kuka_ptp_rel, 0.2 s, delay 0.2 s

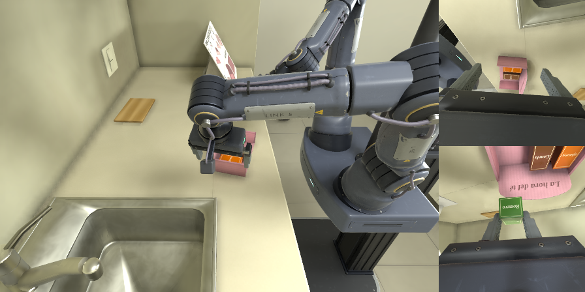R joints -70 19 -23 119 -66 53 101, 427 -50 161, 72 -19 -67, 26 97 0, 39. L joints 16 26 22 78 -5 83 -98, 484 198 150, -11 -41 -91, 97 -26 0, 110. Torso joints 485. Base. Camera 489 679 555, 0 -80 -61, -100 -1 0

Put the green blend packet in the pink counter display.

R: PTP_REL {A1 0.56, A2 3.77, A3 -0.64, A4 2.20, A5 -3.68, A6 -3.59, A7 6.33}
R: GRIP(28.9)
L: PTP_REL {A1 0.00, A2 -0.06, A3 0.01, A4 0.09, A5 0.01, A6 -0.05, A7 0.01}
